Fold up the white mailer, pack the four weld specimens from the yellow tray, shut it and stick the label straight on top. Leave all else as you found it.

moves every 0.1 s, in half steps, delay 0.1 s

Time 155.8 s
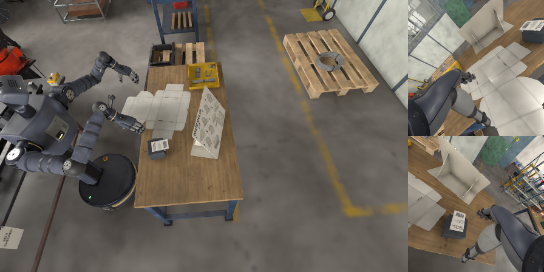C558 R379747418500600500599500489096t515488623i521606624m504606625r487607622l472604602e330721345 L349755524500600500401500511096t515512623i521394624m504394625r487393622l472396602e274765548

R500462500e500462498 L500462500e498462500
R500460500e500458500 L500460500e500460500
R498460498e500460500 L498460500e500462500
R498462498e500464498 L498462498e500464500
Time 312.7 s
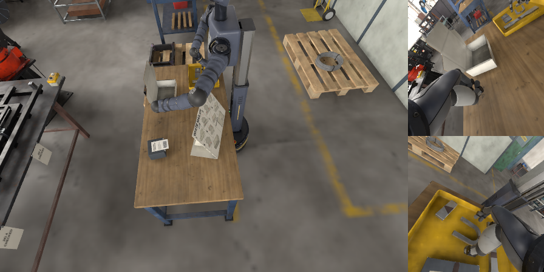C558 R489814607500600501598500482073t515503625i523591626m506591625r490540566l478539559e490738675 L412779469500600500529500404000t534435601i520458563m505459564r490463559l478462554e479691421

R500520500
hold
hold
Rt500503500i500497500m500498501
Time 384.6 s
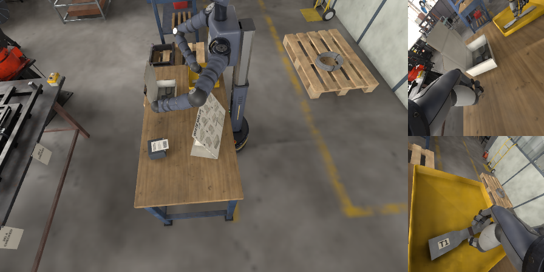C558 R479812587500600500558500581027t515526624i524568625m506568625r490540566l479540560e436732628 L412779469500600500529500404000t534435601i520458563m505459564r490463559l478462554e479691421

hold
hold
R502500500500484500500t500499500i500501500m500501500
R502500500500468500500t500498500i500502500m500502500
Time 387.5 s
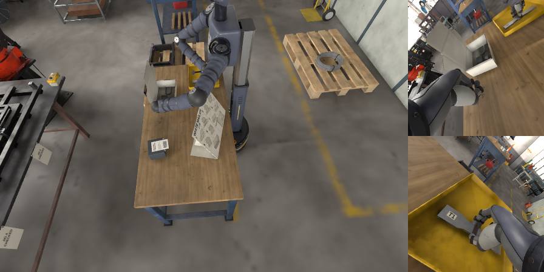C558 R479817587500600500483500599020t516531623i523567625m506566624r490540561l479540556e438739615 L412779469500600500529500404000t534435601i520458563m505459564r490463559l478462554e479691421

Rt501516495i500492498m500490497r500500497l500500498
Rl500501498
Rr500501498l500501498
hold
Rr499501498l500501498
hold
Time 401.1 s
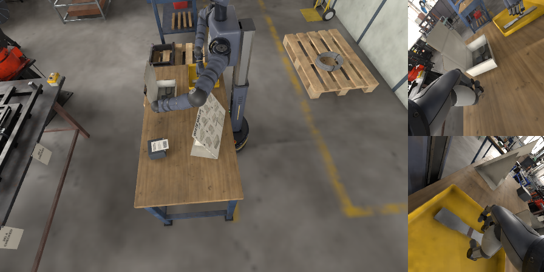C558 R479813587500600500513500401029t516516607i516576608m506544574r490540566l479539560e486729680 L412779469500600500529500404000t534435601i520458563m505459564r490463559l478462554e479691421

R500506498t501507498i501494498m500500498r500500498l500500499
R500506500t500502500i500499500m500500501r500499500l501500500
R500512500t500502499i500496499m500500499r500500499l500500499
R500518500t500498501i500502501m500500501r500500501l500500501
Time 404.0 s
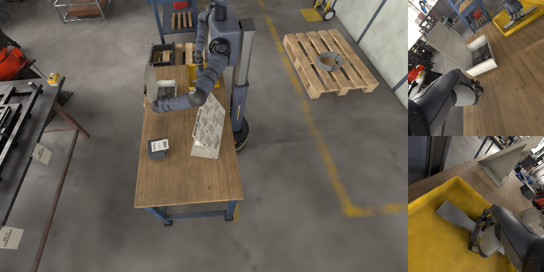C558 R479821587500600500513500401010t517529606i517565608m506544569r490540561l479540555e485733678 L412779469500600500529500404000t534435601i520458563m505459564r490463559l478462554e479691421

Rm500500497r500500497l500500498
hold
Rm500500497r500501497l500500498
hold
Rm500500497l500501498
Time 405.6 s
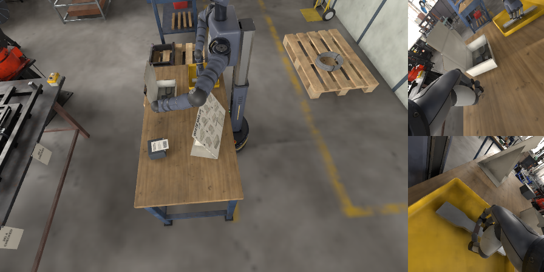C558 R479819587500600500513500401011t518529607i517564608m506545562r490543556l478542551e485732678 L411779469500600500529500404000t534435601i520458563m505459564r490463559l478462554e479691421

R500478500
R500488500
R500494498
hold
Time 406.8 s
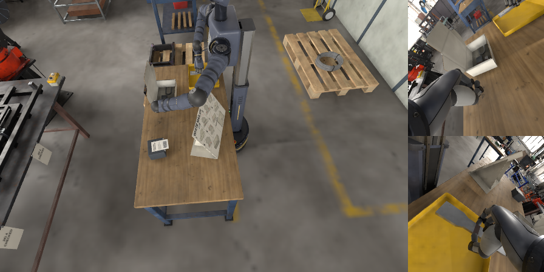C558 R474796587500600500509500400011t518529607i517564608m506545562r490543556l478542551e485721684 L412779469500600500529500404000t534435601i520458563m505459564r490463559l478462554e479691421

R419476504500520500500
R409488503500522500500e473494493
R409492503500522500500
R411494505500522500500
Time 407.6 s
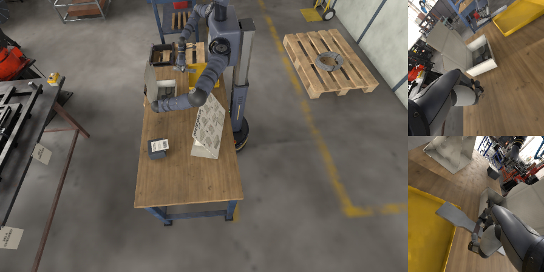C558 R438792589500600500478500402011t518529607i517564608m506545562r490543556l478542551e476720681 L411779469500600500529500404000t534435601i520458563m505459564r490463559l478462554e479691421

R409492505500522500500
R409492505500524502500
R413492505500526502500
R427492507502528500500
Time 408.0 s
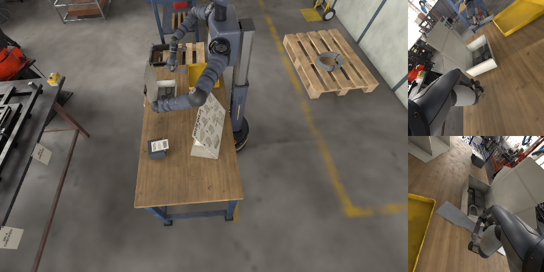C558 R416791591501600500459500409011t518529607i517564608m506545562r490543556l478542551e469724676 L411779469500600500529500404000t534435601i520458563m505459564r490463559l478462554e479691421

R441490508502530502500
R461488510500532502500
R479488510500532502500
R493490509500532502500
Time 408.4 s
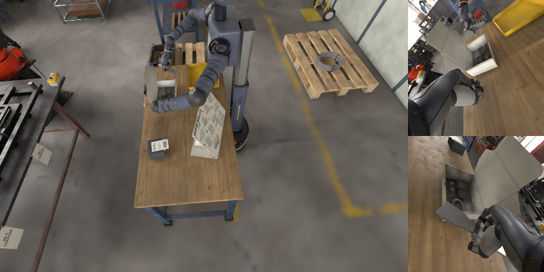C558 R406790592500600500441500419011t518529607i517564608m506545562r490543556l478542551e467725674 L411779469500600500529500404000t534435601i520458563m505459564r490463559l478462554e479691421

R499490510500534500500
R503490508500534500500e510500505
R504490504500532500500e508504501
R504492498500532500500e507516495
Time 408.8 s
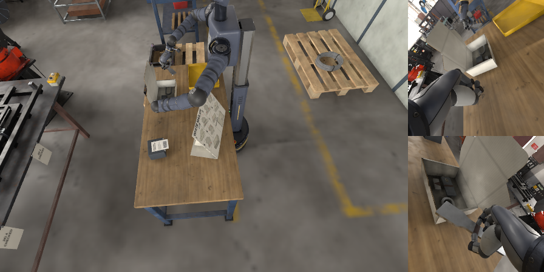C558 R406788595500600500421500439011t518529607i517564608m506545562r490543556l478542551e470727675 L411779469500600500529500404000t534435601i520458563m505459564r490463559l478462554e479691421

R505492488500532500500e501524486
R503492468500532500500e489536471
R501496448502532500500e477548453
R497500427502528500500e466558434
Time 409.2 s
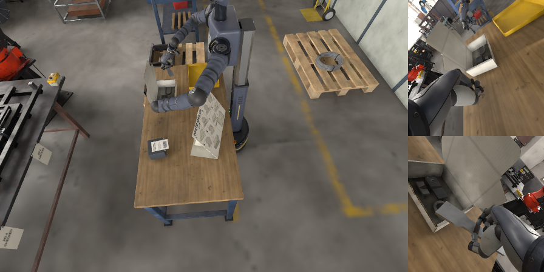C558 R406787590500600500409500458011t518529607i517564608m506545562r490543556l478542551e470731672 L411779469500600500529500404000t534435601i520458563m505459564r490463559l478462554e479691421

R497502413500524500500e460560420
R497502407500522500500e461556410
R497500407500520500500e463548404
R497500409500520500500e466540402
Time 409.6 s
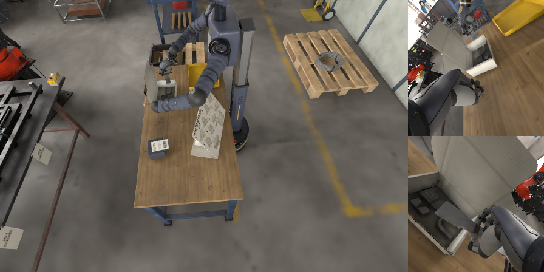C558 R405788569501600500403500477011t518529607i517564608m506545562r490543556l478542551e460747650 L411779469500600500529500404000t534435601i520458563m505459564r490463559l478462554e479691421

R497502409502520500500e470536399
R495504409500520502500e476528397
R491510413500520502500e482520402
R478524436500514500500e486512420
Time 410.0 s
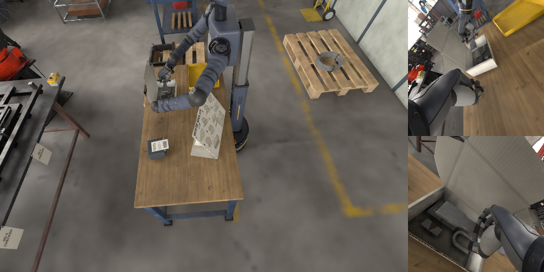C558 R403790549500600500400500493011t518529607i517564608m506545562r490543556l478542551e454753628 L411779469500600500529500404000t534435601i520458563m505459564r490463559l478462554e479691421

R470536459500508500500e491506447
R478526482
hold
R500496502
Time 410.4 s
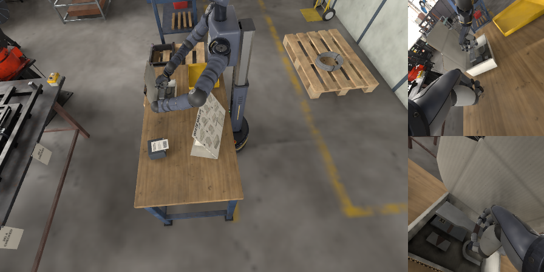C558 R399796543500600500400500497011t518529607i517564608m506545562r490543556l478542551e453754620 L411780469500600500529500404000t534435601i520458563m505459564r490463559l478462554e479691421

hold
hold
R500498500500502500500
R500510504
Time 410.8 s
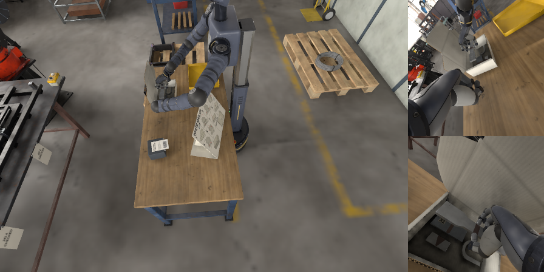C558 R399796543500600500400500497011t518529607i517564608m506545562r490543556l478542551e453754620 L411779469500600500529500404000t534435601i520458563m505459564r490463559l478462554e479691421

R501532508
R501550508
R502558504
R502558500
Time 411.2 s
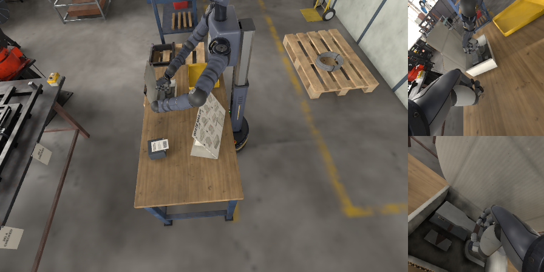C558 R399807545500600500400500498011t518529607i517564608m506545562r490543556l478542551e456756620 L411779469500600500529500404000t534435601i520458563m505459564r490463559l478462554e479691421

R502550498e509508495
R502538498e504504496
R500524502
R500516502
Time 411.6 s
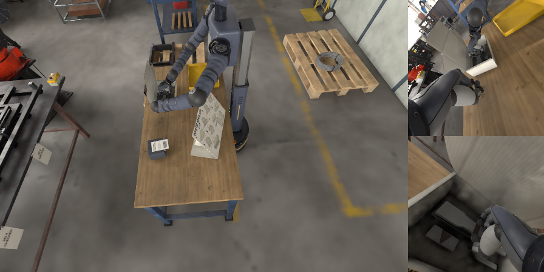C558 R399816545500600500400500498011t518529607i517564608m506545562r490543556l478542551e458758619 L411779469500600500529500404000t534435601i520458563m505459564r490463559l478462554e479691421

R502514500
R502512500t500507497i501492496
R502506500t499500500i500499500
Rt500498500i500502500
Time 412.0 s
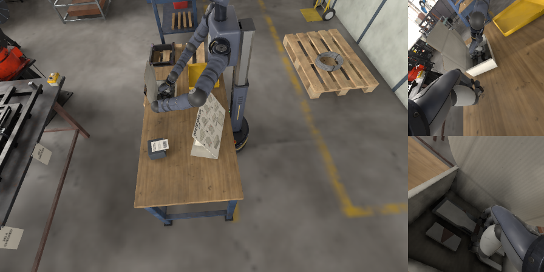C558 R399819545500600500400500498011t518529607i518564608m506545562r490543556l478542551e459759618 L411779469500600500529500404000t534435601i520458563m505459564r490463559l478462554e479691421

Rt500497500i500503500
Rt500496500i500504500
Rt499493501i499507500m500499503r500499502l500499501
Rt499495500m500499507r500496504l501498505
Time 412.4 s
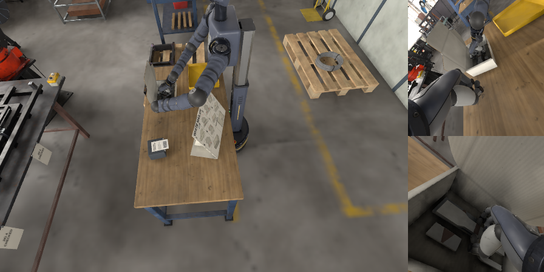C558 R399819545500600500400500498018t517524607i517569608m506545563r490543556l478542551e459759618 L411779469500600500529500404000t534435601i520458563m505459564r490463559l478462554e479691421

Rm500498507r500499505l500499503
Rt500500499m500499507r500499503l501498505
Ri500501499m500500505r500501504l501499504
Rm500501504
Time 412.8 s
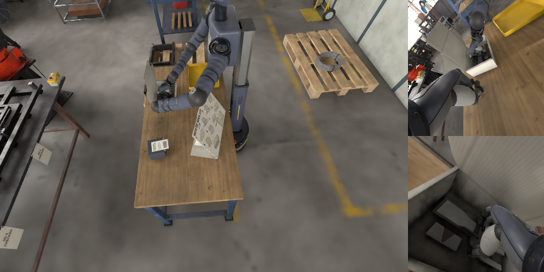C558 R399819545500600500400500498022t517521607i517573608m506543571r490541561l478540556e459759618 L412779469500600500529500404000t534435601i520458563m505459564r490463559l478462554e479691421

Rr500501503l500500502
Ri500499500r500500502l500500502
hold
Rr500499501
Rr500499501
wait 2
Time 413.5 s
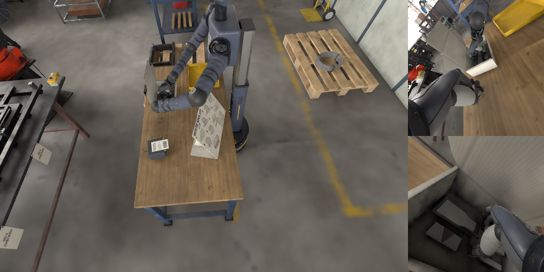C558 R399819545500600500400500498022t517521606i517572607m506544574r490541566l479539560e459759618 L411779469500600500529500404000t534435601i520458563m505459564r490463559l478462554e479691421

R500488500
R500466500
R500436502
R500410500e478482516
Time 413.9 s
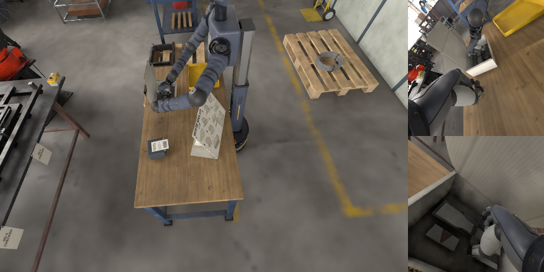C558 R399811545500600500400500497022t517521606i517572607m506544574r490540566l479539560e458758620 L411779469500600500529500404000t534435601i520458563m505459564r490463559l478462554e479691421

R510398505i500501500e476478518
R527400513e484484522
R530416537t499497500i499503500e494486540
R521440572
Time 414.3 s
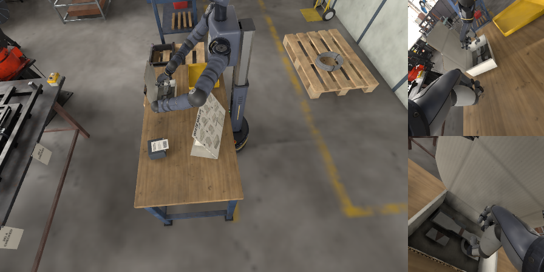C558 R403792547500600500400500497022t517521606i517573607m506544574r490540566l479539560e454754623 L411779469500600500529500404000t534435601i520458563m505459564r490463559l478462554e479692421

R510460600t499495500i499504500
R507470609
R505472607t499495504i499505504e526468599
R506472605e528460599
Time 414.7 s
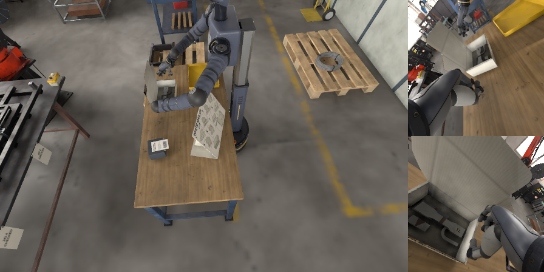C558 R405783568500600500400500497029t516516607i516577607m506544574r490540566l479539560e458751641 L411779469500600500529500404000t534435601i520458563m505459564r490463559l478462554e479691421

R505470607t499494507i499505507
R507470607
R505476591t500497504i500503504
R504484563
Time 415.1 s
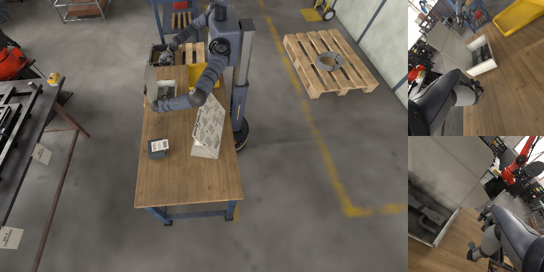C558 R407776593500600500400500497039t515510614i515584615m506544574r490540566l479539560e468739666 L412779469500600500529500404000t534435601i520458563m505459564r490463559l478462554e479692421

R501492532
R499496510
hold
R500500500
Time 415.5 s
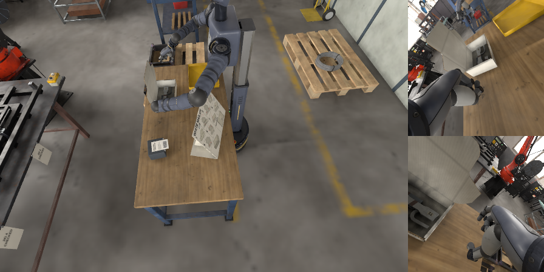C558 R407775597500600500400500497039t515510615i515585616m506544574r490540566l479539560e470736669 L411779469500600500529500404000t534435601i520458563m505459564r490463559l478462554e479691421

hold
Rt504502501i500503501m500500501
Rt529516502i501515501m499499515r500499507l500500501
Rt550537494i504537496m498529546r498507532l499500516
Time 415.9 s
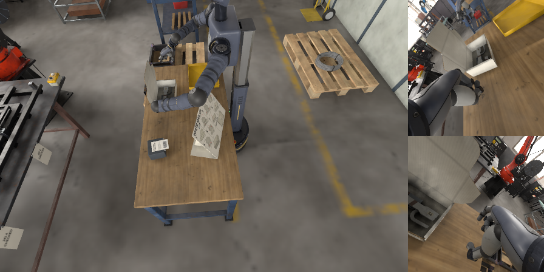C558 R407775598500600500400500498038t523513617i515589617m506543578r490540567l479539560e470736669 L412779469500600500529500404000t534435601i520458563m505459564r490463559l478462554e479691421

Rt552558478i507545488m498581544r494547553l492521540
Rt527568464i509541480m499602514r490592534l483565536
Rt496560462i508519487m500577486r490593501l481579510
Rt481538477i505509492r499560478l487557490
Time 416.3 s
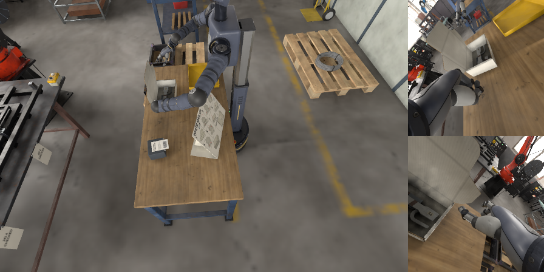C558 R407775597500600500400500498039t575586584i524639601m504640614r480622616l463596603e470736669 L412779469500600500529500404000t534435601i520458563m505459564r490463559l478462554e479691421

Rt486515492i502495504m500507494l497520489
Rt496497506i499460519m500475515r503496503
Rt496483517i496414504m501421512r504446521l503477512
Rt486473523i495411462m501397473r507403497l512436504
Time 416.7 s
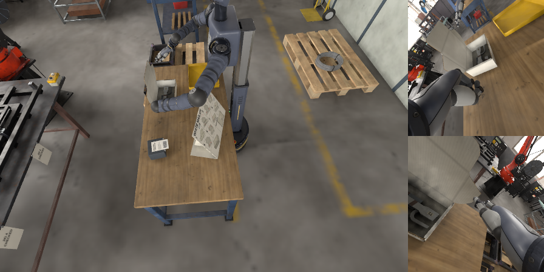C558 R407775597500600500400500498000t560595583i525596619m504616624r483627612l461611595e470736669 L412779469500600500529500404000t534435601i520458563m505459564r490463559l478462554e479691421

Rt475470519i495445446m501423445r507409455l517424472
Rt479481510m500470450r502450441l513448451
Ri500500487r501490460l507483462
Rt497496501i500501496m500500493r501500489l503500486
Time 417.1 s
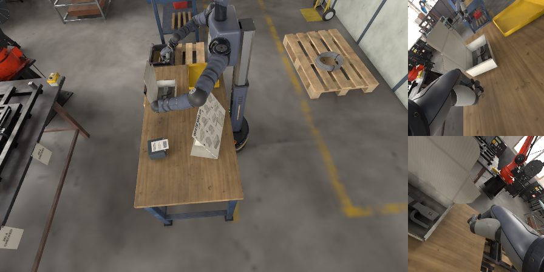C558 R407775597500600500400500498000t536568601i520541565m505539570r490537564l478536560e470736669 L412779469500600500529500404000t534435601i520458563m505459564r490463559l478462554e479691421

Rt499498500m500501494r500501495l501501495
R498492496500492500500
R495478485498476500500t499499500l500501497
R492468479498464498500t500499500
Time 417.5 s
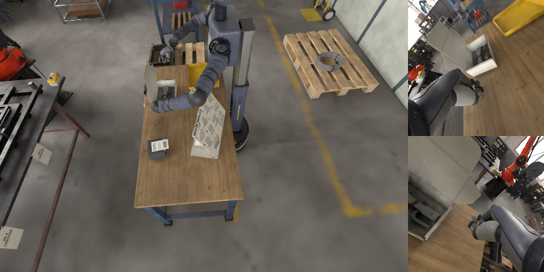C558 R407774597500600500400500493000t535566601i520542563m505540564r490538559l478537555e470736669 L412779469500600500529500404000t534435601i520458563m505459564r490463559l478462554e479691421

R490466477498462498500
R490464477498462498500
R492464477498462498500
R492466477498462498500t499500500e478474502
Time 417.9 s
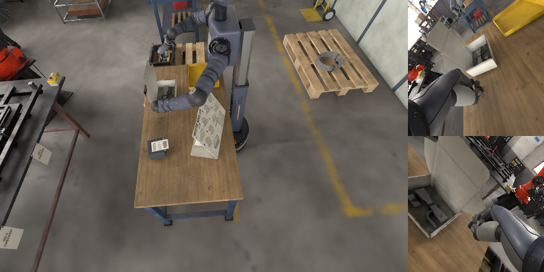C558 R405766591502600499408502461000t535565602i520542563m505540564r490538559l478538554e465730671 L411779469500600500529500404000t534435601i520458563m505459564r490463559l478462554e479691421

R492466477498462498500
R490464477498462500500
R492466477498462500500
R492466477498462498500
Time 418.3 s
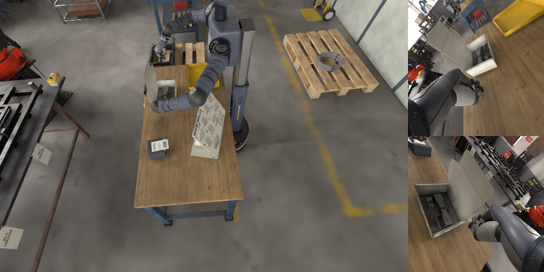C558 R403758586503600499423502436000t535565602i520542563m505540564r490538559l478538554e460725670 L411779469500600500529500404000t534435601i520458563m505459564r490463559l478462554e479691421

R492466477498462498500
R490466477498462498500
R490466477498462498500
R490466477498462498500
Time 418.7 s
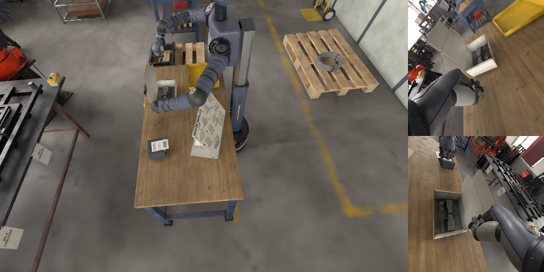C558 R401751581505600500445502416000t535565602i520542563m505540564r490538559l478538554e453723665 L412779469500600500529500404000t534435601i520458563m505459564r490463559l478462554e479691421

R490466475498462498500
R485466464498464496500
R477466449498466496500
R463474432498472496500
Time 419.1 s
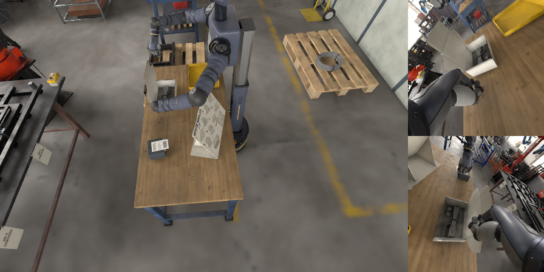C558 R398743573508600500471502404000t535565602i520542563m505540564r490538559l478538554e443721656 L412779469500600500529500404000t534435601i520458563m505459564r490463559l478462554e479691421

R450486417499486494500
R445500408501496492500
R445508408501500494500
R459520430500502496500
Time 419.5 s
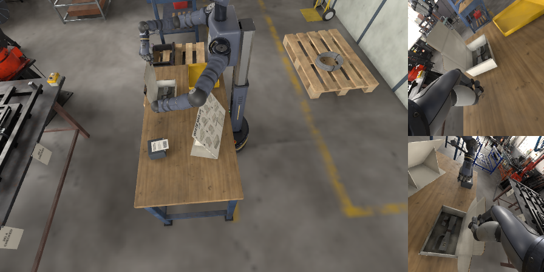C558 R386742553513599500478503403000t535565602i520542563m505540564r490538559l478538554e431718634 L411779469500600500529500404000t534435601i520458563m505459564r490463559l478462554e479691421

R481532468
R496534496
R502528504
R512520503
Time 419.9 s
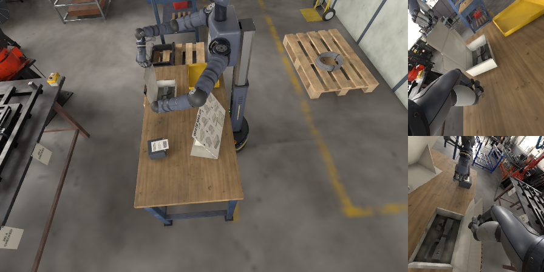C558 R384749549514599500477504403000t535565602i520542563m505540564r490538559l478538554e431720630 L412779469500600500529500404000t534435601i520458563m505459564r490463559l478462554e479691421

R532512501
R546508501
R550508503e513510529
R544516504
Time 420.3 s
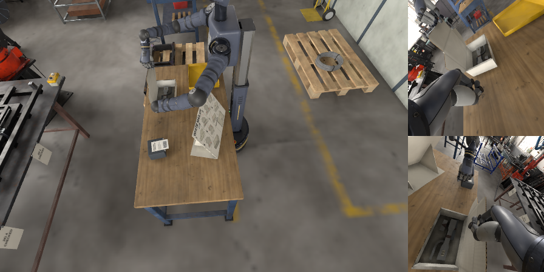C558 R392750549513599500477503403000t535565602i520542563m505540563r490538559l478538554e433723635 L412779469500600500529500404000t534435601i520458563m505459564r490463559l478462554e479692421

R530528503m501500501
R514538501500500502500
R502548500501500506500
R494566501503500506500
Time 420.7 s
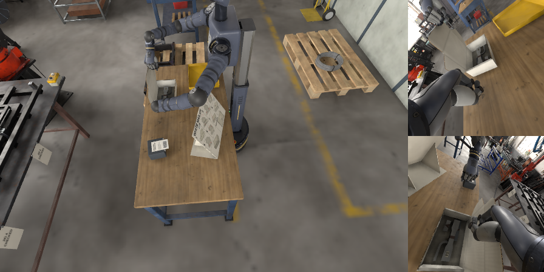C558 R396754549507600499476500403000t535565602i520542563m506540564r490538559l478537552e436726638 L412779469500600500529500404000t534435601i520458563m505459564r490463559l478462554e479691421

R490582503504500504500m499500500
R485588505502500502500l500501503
R478556500499500508500
R484542500501500514500 L495488508
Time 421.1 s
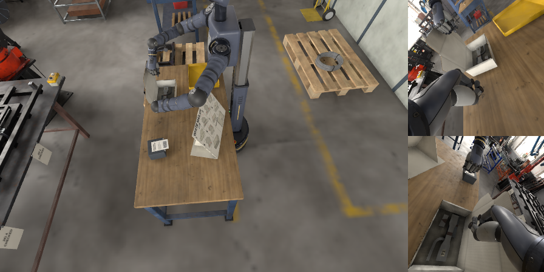C558 R392769549500600500476500403000t535565602i520542563m505540564r490538559l478538555e440732638 L411780469500600500529500404000t534435601i520458563m505459564r490463559l478462554e479692421

R488540499500498518500l501500500 L490470519500502500500
R484540500498500520500l500500499 L476452536500504500500
R476540502498500520500 L459438552500506500500
R476532502498500516500 L459446546
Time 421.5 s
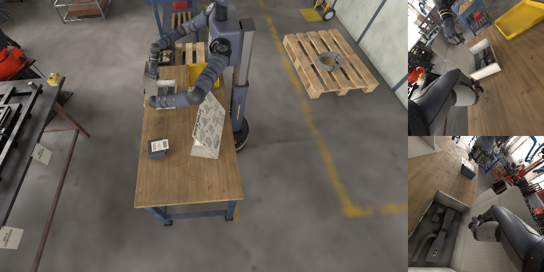C558 R388778549486599500477496403000t535565602i520542563m505540564r490538559l478538554e442736639 L406770476500600500526500404000t534435601i520458563m505459564r490463559l478462554e474688424

L480472524
Rl501500500 L497492506500500500500
hold
hold
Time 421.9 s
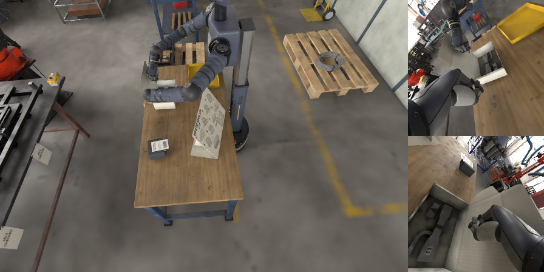C558 R386779549482598499477495403000t535565602i520542563m505540564r490538559l478538554e443737638 L403766480500600500526500403000t534435601i520458563m505459564r490463559l478462554e472686425

hold
R498502502 L498502500
R498502504 L498502500
Rl500499501
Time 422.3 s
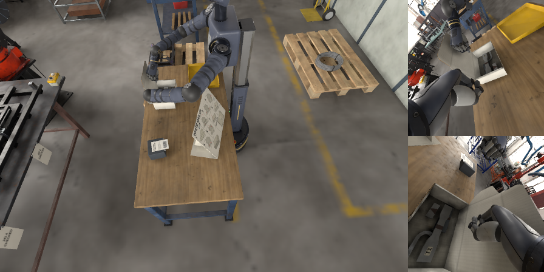C558 R386780549482598499477495403000t535565602i520542563m505540564r490538559l479538554e443737639 L403766479500600500526500403000t534435601i520458563m505459564r490463559l478462554e472687425

hold
R498500500
hold
R504494500500500498500 L493496505
R528464501501500486500l500501500 L469474527500502500500
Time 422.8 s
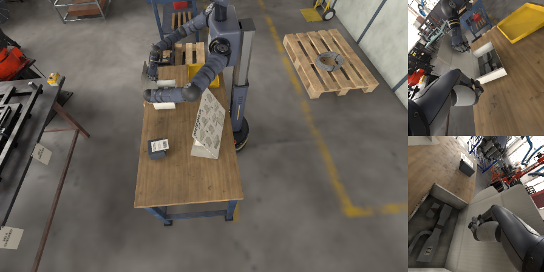C558 R386780549482598499477495403000t535565602i520542563m505540564r490538559l478537555e443737639 L403766479500600500526500403000t534435601i520458563m505459564r490463559l478462554e472687425

R550430501502500476500 L443454551500506500500
R544406502500500478500 L422458560
R525398509500500484500 L410474557500504500500
R513416535501498490500 L406490555500504500500
